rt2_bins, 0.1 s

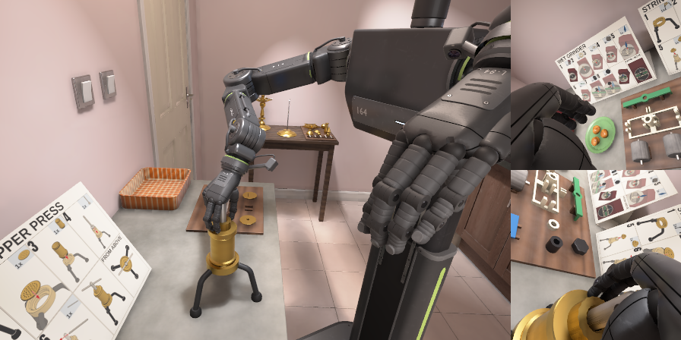R 475 -72 215, -1 -2 -100, 87 50 -2, 45, tips 11 11 104, 20 68 105, 5 68 106, -8 33 52, -18 33 47. L 453 344 473, 0 0 -100, -100 0 0, 81, tips 13 10 103, 18 -89 104, 3 -90 105, -11 -90 102, -24 -88 86. Base. Camera 669 479 599, -40 -82 -40, -91 42 4

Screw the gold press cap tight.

0 128 127 128 128 128 161 108 128 128 128 128 128 128 128 128 128 128 128 128 128 128 128 128 128 128 128 128 128 0 128 128 128 128 128 128 128 128 128 128 128 128 128 128 128 128 128 128
